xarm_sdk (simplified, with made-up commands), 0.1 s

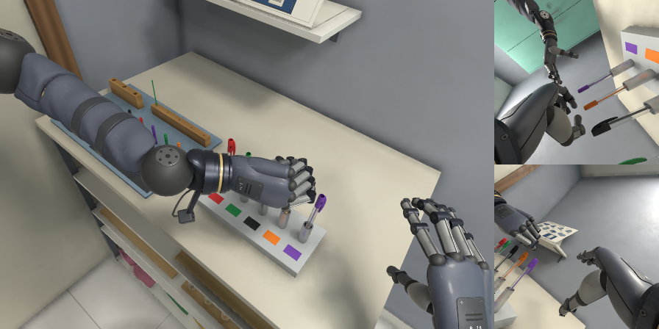R 542 -254 180, 68 60 -42, 31 29 91, 96, tips 15 -12 123, 21 106 124, 4 106 125, -13 107 122, -28 104 102. L 555 -71 188, 98 -14 -17, 14 99 -1, 6, tips 18 -32 106, 18 -62 108, 7 -43 74, -10 -41 66, -21 -39 60. Base. Camera 214 -182 553, 58 38 -72, 61 -79 8
right.set_servo_cartesian([542.2, -253.7, 180.2, 115.0, 0.4, 131.9])
right.set_gripper_position(850)
right.move_thumb(15.0, -12.1, 123.1)
right.move_index(21.1, 105.7, 124.2)
right.move_middle(4.0, 106.4, 125.3)
right.move_ring(-12.5, 106.7, 121.6)
right.move_little(-28.2, 104.4, 102.2)
left.set_servo_cartesian([554.7, -71.0, 187.7, -175.5, 80.2, 176.3])
left.set_gripper_position(54)
left.move_thumb(17.7, -31.7, 106.2)
left.move_index(18.0, -62.4, 107.8)
left.move_middle(6.7, -43.2, 73.6)
left.move_ring(-9.9, -40.6, 65.8)
left.move_little(-21.1, -39.0, 59.5)
base.move(0.0, 0.0, 0.0)

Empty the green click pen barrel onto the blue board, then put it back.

right.set_servo_cartesian([542.1, -253.6, 180.4, 115.0, 0.4, 131.9])
right.move_thumb(14.9, -12.0, 123.1)
right.move_index(21.1, 105.6, 124.3)
right.move_middle(3.9, 106.3, 125.3)
right.move_ring(-12.6, 106.7, 121.6)
right.move_little(-28.2, 104.3, 102.2)
left.set_servo_cartesian([546.3, -46.6, 191.8, -176.2, 81.3, 178.7])
left.set_gripper_position(75)
left.move_thumb(17.7, -30.1, 106.2)
left.move_index(18.0, -63.9, 107.8)
left.move_middle(6.7, -43.2, 73.8)
left.move_ring(-9.9, -40.7, 65.5)
left.move_little(-20.8, -38.9, 59.5)
base.move(0.2, 0.0, 0.0)
